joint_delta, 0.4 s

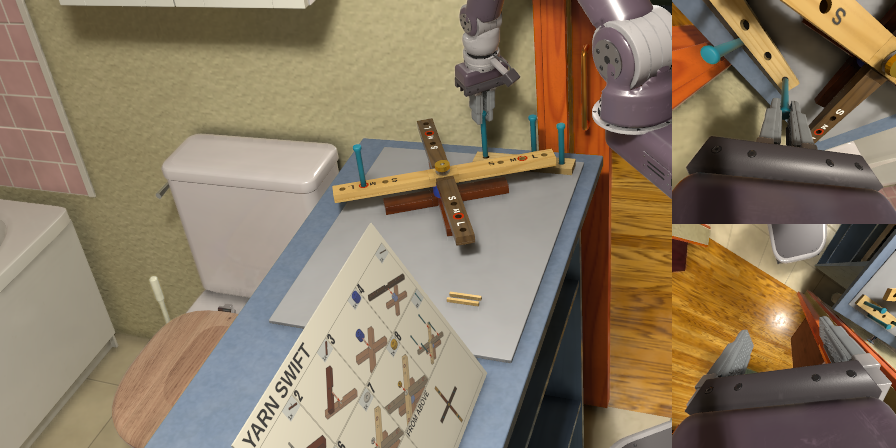R joints -9 -6 24 124 0 38 10, 319 -146 311, 0 0 -100, 0 100 0, 94. L joints 9 43 26 83 2 21 -7, 512 257 125, 12 1 -99, -7 100 0, 13. Torso joints 867. Base. Camera -1062 898 1078, 81 -15 -57, -29 -94 -16

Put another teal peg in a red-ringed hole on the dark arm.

R500501500498500501500500 L532482445462488613479487 B500500500
